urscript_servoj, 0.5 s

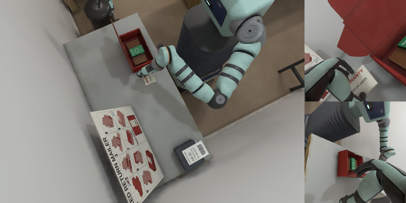R joints 70 46 -10 62 149 -145 -50, 602 -268 964, 33 23 -92, -59 81 -1, 63, tips 13 2 104, 18 77 105, 3 77 105. L joints 72 53 -53 114 78 -103 100, 549 127 895, 0 -1 -100, -100 6 0, 33, tips 12 -7 95, 13 -69 93, 5 -38 53. Torso joints 177. Base. Camera 660 413 1772, -8 -16 -98, -90 44 0
servoj([1.2217, 0.7947, -0.1686, 1.0751, 2.6062, -2.5279, -0.8723]) # right
rq_move(57) # right
set_thumb([0.013, 0.002, 0.104]) # right
set_index([0.018, 0.077, 0.105]) # right
set_middle([0.003, 0.077, 0.105]) # right
servoj([1.2610, 0.9315, -0.9207, 1.9971, 1.3586, -1.7933, 1.7413]) # left
rq_move(149) # left
set_thumb([0.012, -0.007, 0.095]) # left
set_index([0.013, -0.069, 0.093]) # left
set_middle([0.005, -0.038, 0.053]) # left
set_torso([0.177])
set_base([0.000, 0.000, 0.0000])

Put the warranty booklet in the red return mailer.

servoj([1.2204, 0.7953, -0.1681, 1.0778, 2.6070, -2.5271, -0.8715]) # right
rq_move(58) # right
set_middle([0.003, 0.076, 0.105]) # right
servoj([1.4628, 0.5473, -1.0746, 1.7945, 1.3857, -1.9885, 2.0262]) # left
rq_move(197) # left
set_thumb([0.012, -0.011, 0.094]) # left
set_index([0.013, -0.066, 0.093]) # left
set_base([0.000, 0.000, -0.0002])
